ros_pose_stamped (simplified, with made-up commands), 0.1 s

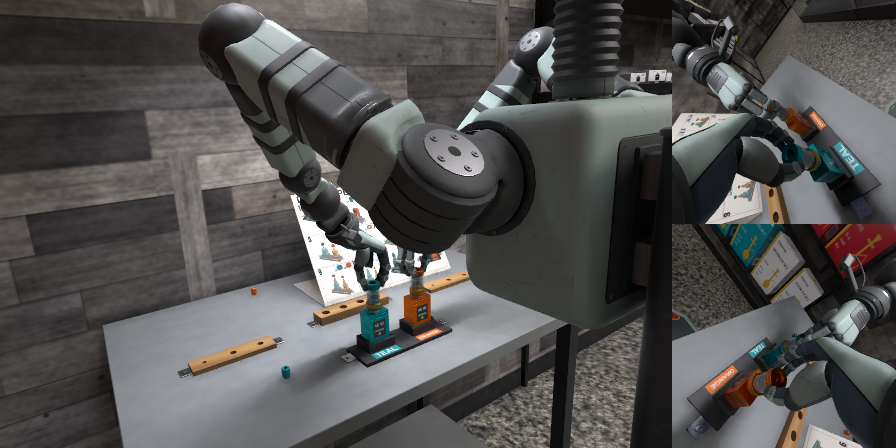R 403 -49 140, 0 0 -100, -12 99 0, 22, tips 12 22 104, 20 56 106, 5 56 105, -9 36 47. L 402 64 141, -1 0 -100, -12 99 0, 22, tips 13 -22 104, 20 -56 105, 6 -57 105, -8 -34 48. Base. Camera -240 497 451, 85 -48 -24, -50 -86 -7
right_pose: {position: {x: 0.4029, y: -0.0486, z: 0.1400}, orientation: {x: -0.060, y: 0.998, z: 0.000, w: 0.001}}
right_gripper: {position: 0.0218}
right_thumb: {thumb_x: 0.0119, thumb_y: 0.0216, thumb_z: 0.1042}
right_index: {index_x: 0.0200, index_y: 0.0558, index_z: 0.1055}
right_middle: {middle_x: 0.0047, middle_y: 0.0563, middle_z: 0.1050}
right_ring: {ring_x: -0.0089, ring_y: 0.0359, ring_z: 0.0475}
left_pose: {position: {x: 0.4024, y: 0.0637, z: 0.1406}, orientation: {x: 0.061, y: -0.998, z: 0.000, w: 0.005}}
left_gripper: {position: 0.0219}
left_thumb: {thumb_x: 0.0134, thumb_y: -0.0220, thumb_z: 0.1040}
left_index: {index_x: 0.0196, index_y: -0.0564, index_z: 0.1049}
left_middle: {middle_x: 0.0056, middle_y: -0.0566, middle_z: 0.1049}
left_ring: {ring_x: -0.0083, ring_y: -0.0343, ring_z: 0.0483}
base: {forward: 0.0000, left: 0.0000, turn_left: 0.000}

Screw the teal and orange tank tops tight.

right_pose: {position: {x: 0.4032, y: -0.0491, z: 0.1395}, orientation: {x: 0.162, y: 0.987, z: 0.002, w: 0.002}}
right_gripper: {position: 0.0073}
right_thumb: {thumb_x: 0.0137, thumb_y: 0.0319, thumb_z: 0.1021}
right_index: {index_x: 0.0192, index_y: 0.0504, index_z: 0.1043}
right_middle: {middle_x: 0.0047, middle_y: 0.0518, middle_z: 0.1037}
right_ring: {ring_x: -0.0089, ring_y: 0.0360, ring_z: 0.0473}
left_pose: {position: {x: 0.4037, y: 0.0638, z: 0.1401}, orientation: {x: -0.160, y: -0.987, z: -0.001, w: 0.005}}
left_gripper: {position: 0.0070}
left_thumb: {thumb_x: 0.0133, thumb_y: -0.0320, thumb_z: 0.1013}
left_index: {index_x: 0.0188, index_y: -0.0509, index_z: 0.1033}
left_middle: {middle_x: 0.0055, middle_y: -0.0516, middle_z: 0.1036}
left_ring: {ring_x: -0.0082, ring_y: -0.0348, ring_z: 0.0478}
base: {forward: 0.0001, left: 0.0001, turn_left: 0.000}
